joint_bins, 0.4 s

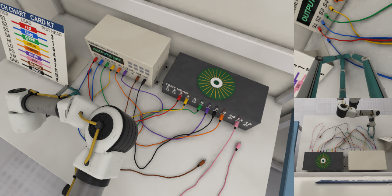R joints 109 -1 -104 104 -130 78 101, 564 204 11, 71 18 -68, -66 -17 -73, 1, tips 0 -7 200, 7 2 199, -6 1 199. Torso joints 254. Base. Camera 386 -288 724, 40 21 -89, 47 -88 0

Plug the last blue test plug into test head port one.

130 130 128 140 128 133 135 0 128 132 128 124 126 127 132 126 128 128 128 128 128
